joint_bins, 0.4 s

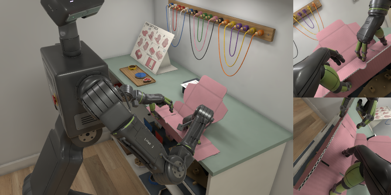R joints 29 27 -33 93 62 -71 -60, 481 -106 834, 23 0 -97, 7 100 2, 96, tips 15 -13 123, 23 106 124, 5 106 125, -10 40 66, -21 39 60. L joints -4 13 -30 125 -7 -52 25, 422 41 889, 41 -25 -88, -86 21 -46, 56, tips 15 -9 124, 24 -81 126, 6 -80 125, -10 -40 66, -22 -39 60. Torso joints 460. Base. Camera -153 -862 1614, 40 76 -51, 88 -48 -2

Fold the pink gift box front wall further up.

128 128 128 128 128 128 128 255 128 128 128 129 128 128 129 129 128 128 128 128 128 128 128 135 127 130 109 129 149 129 102 128 126 128 128 128 128 128 127 128 128 128 128 128 128 128 128 128 128 128
